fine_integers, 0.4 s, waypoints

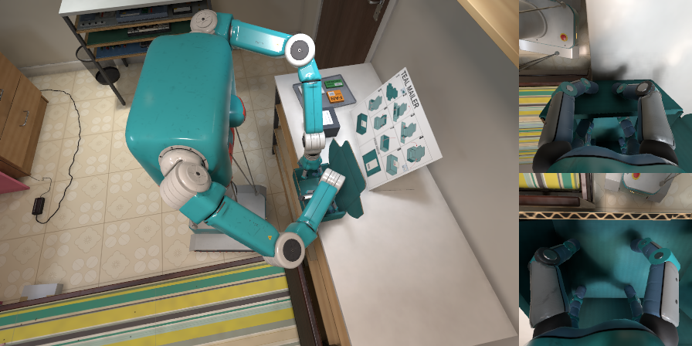R 448 -168 15, 0 0 -100, 55 84 0, 93, tips 0 -53 123, 52 0 123, 0 53 123, -54 0 123. L 415 -34 36, 7 -6 -100, 56 83 -1, 29, tips 0 21 121, 23 0 121, 0 -21 119, -21 0 119. Base. Camera 220 -542 1014, -1 46 -89, 100 0 -1
44782,-16841,1485,9014,30072,42,9270,0,-5286,12321,5225,0,12299,0,5325,12270,-5424,0,12323,41473,-3418,3569,8869,29221,-536,2919,0,2130,12080,2263,0,12134,0,-2129,11885,-2055,0,11870,0,0,0

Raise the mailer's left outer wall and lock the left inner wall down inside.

44632,-16853,517,9021,30100,8,9225,0,-5250,12311,5575,0,12426,0,5332,12274,-5122,0,12422,41465,-3519,3046,8947,29357,-63,1425,0,-394,10525,-1377,0,9530,0,317,10429,701,0,10115,-16,-1,5
